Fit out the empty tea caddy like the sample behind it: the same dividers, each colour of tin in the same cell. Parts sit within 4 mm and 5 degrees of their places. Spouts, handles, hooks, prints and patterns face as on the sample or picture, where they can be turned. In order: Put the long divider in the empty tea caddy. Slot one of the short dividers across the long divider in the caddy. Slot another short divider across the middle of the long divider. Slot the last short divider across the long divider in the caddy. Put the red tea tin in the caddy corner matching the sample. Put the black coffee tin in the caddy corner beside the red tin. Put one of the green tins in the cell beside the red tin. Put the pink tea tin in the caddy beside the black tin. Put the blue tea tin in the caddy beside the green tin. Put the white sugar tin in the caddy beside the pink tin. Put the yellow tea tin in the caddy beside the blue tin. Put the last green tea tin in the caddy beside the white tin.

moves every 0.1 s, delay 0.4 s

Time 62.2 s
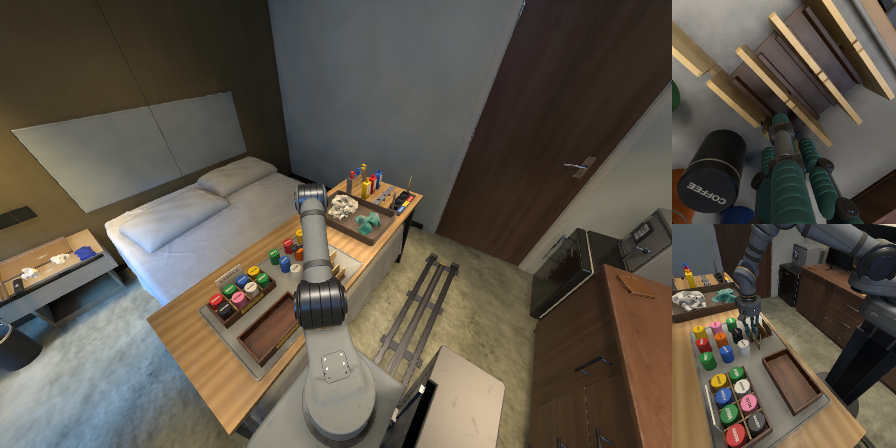C541 R478716417500600500579500438027e482592384

hold
hold
hold
R500493500
R500486499
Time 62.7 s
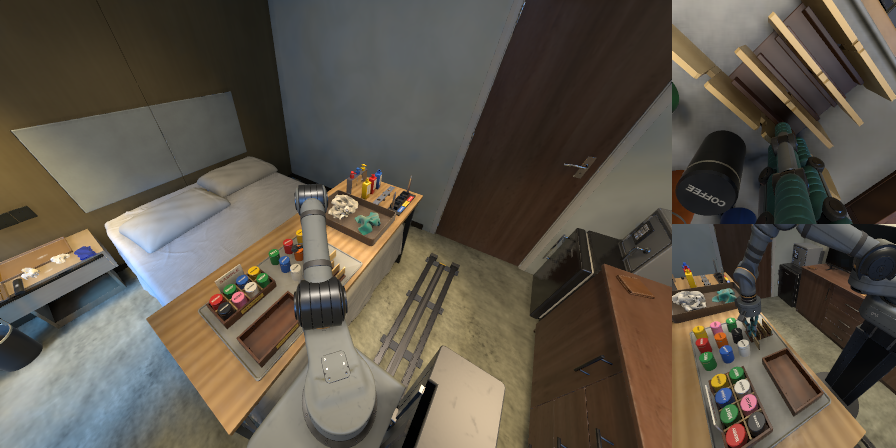C541 R478716417500600500579500438010e482593384

R499477497
R496471493
R489473480
R481481465
R475488456
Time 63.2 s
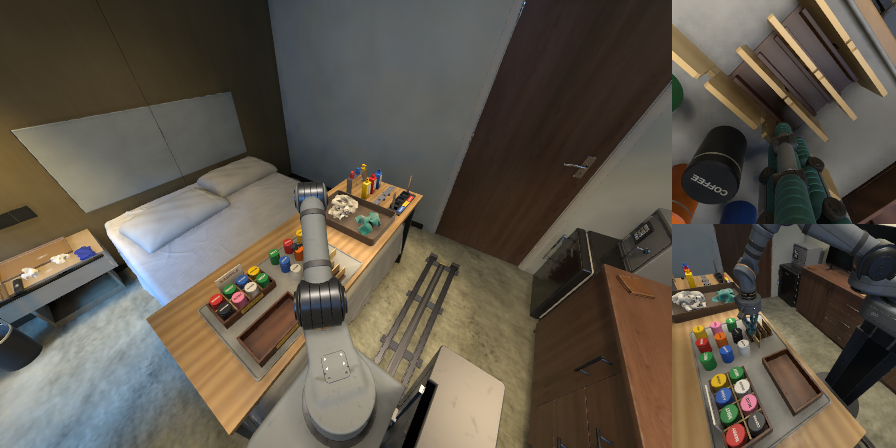C541 R478712417500600500579500438010e482590383

R473493453
R473496452
R473499452
R472500452
R472500451
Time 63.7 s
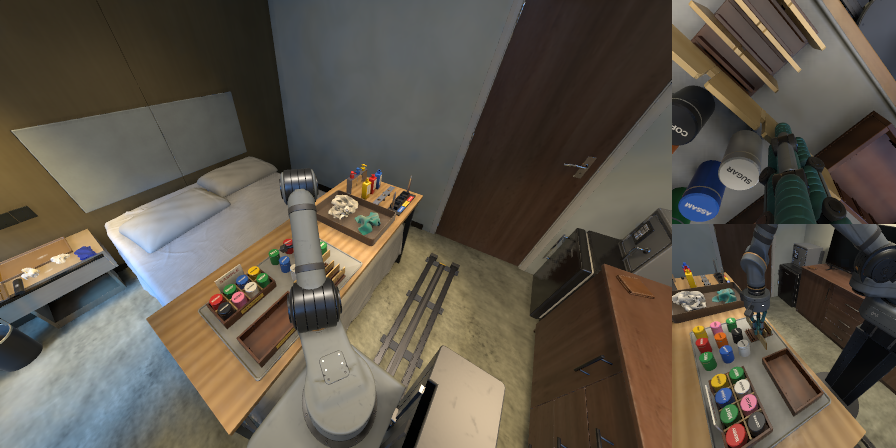C541 R469701401500600501579501438010e476576374

R472500451
R473501454
R480500468
R488500481
R492500487
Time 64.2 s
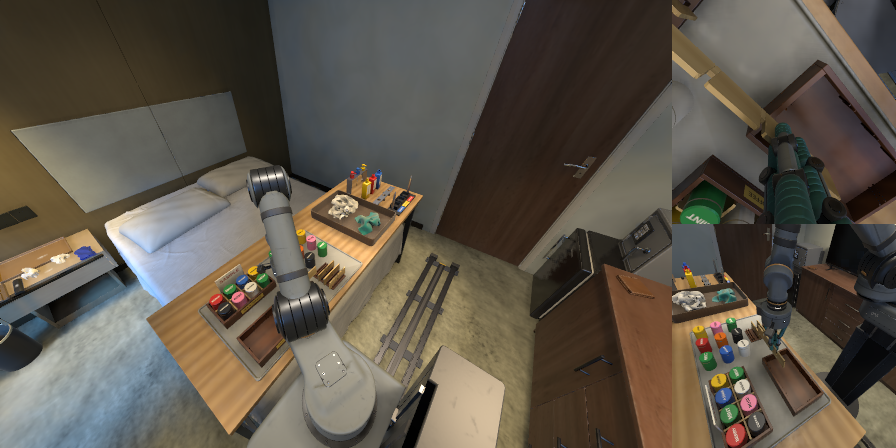C541 R454700375500600501579501438010e461569362

R492500487
R492500487
R493500486
R493500485
R488501479
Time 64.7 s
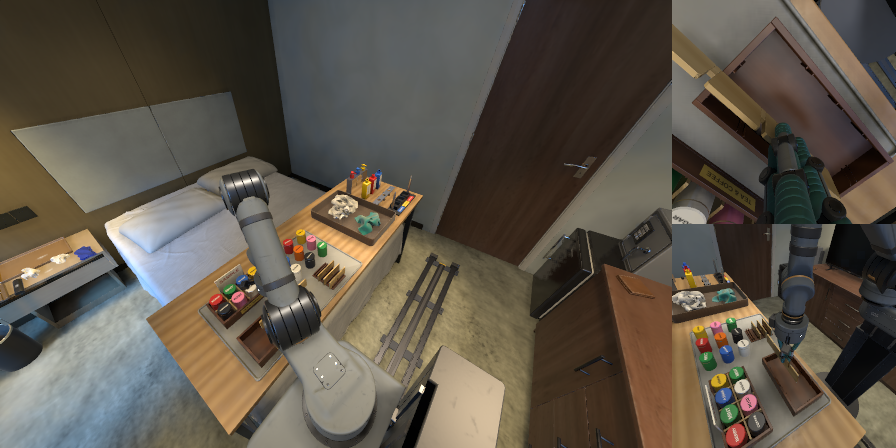C541 R445701361500600500579500438010e449568354

R483503472
R485505477
R492506487
R498505496
Re506502487
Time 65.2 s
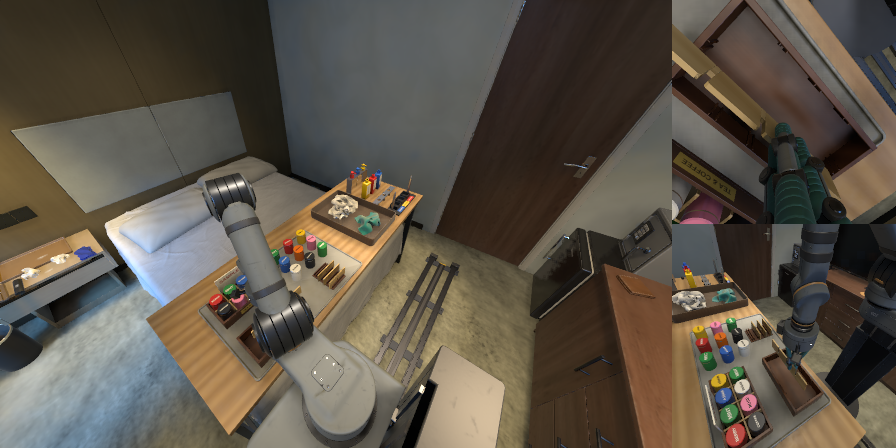C541 R440701351500600500579500438010e443567349

Re516504466
Re512502470
Re507502477
Re506502480
Re507502481
